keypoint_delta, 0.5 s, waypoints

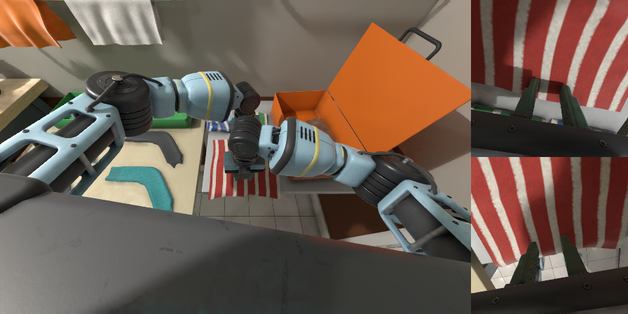R 26 481 230, 2 100 0, 100 -2 2, 34. L 31 510 407, 0 100 0, -100 0 -2, 32. Base. Head 9 57. Camera 1308, 0 84 54, 100 0 0

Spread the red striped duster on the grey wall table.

L500504501500500500500500500 E500500
